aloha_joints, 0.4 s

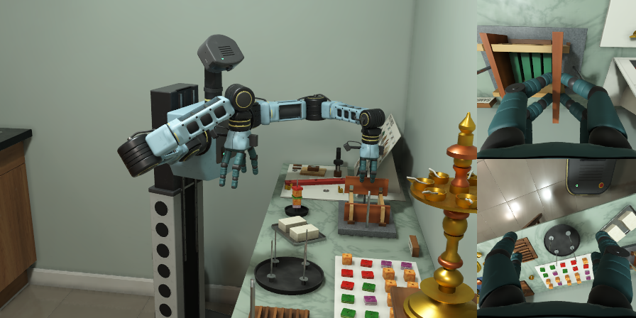R joints 133 84 -98 125 -64 116 137, 320 -328 294, 0 0 -100, 0 100 0, 112, tips 19 -66 131, 19 66 131, -19 66 131, -19 -66 131. L joints 93 47 -89 83 -88 94 144, 538 259 144, -1 0 -100, -30 95 1, 5, tips 19 11 129, 19 -10 130, -19 -11 130, -19 10 130. Torso joints 649. Base. Camera 969 -1607 776, -43 85 -29, 89 45 0
[1.625, 0.818, -1.561, 1.455, -1.535, 1.635, 2.513, 0.04, 0.019, 0.011, 0.129, 0.019, -0.010, 0.130, -0.019, -0.011, 0.130, -0.019, 0.010, 0.130, 2.327, 1.466, -1.705, 2.183, -1.122, 2.018, 2.386, 1.00, 0.019, -0.066, 0.131, 0.019, 0.066, 0.131, -0.019, 0.066, 0.131, -0.019, -0.066, 0.131, 0.649, 0.000, 0.000, 0.000]

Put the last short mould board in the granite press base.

[1.605, 0.821, -1.568, 1.460, -1.546, 1.613, 2.514, 0.00, 0.019, -0.012, 0.116, 0.019, 0.026, 0.102, -0.019, 0.026, 0.102, -0.019, -0.027, 0.102, 2.327, 1.466, -1.705, 2.183, -1.122, 2.018, 2.386, 1.00, 0.019, -0.066, 0.131, 0.019, 0.066, 0.131, -0.019, 0.066, 0.131, -0.019, -0.066, 0.131, 0.649, 0.000, 0.000, 0.000]
